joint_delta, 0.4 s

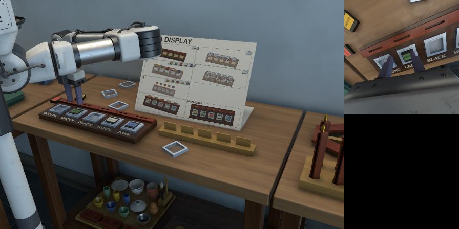R joints 32 91 -96 129 87 -84 98, 550 201 870, 0 0 -100, -1 -100 0, 46. Torso joints 649. Base. Camera -128 -781 1377, 70 54 -46, 59 -80 -4

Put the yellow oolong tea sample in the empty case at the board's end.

R386497515326523492723500 B500500500
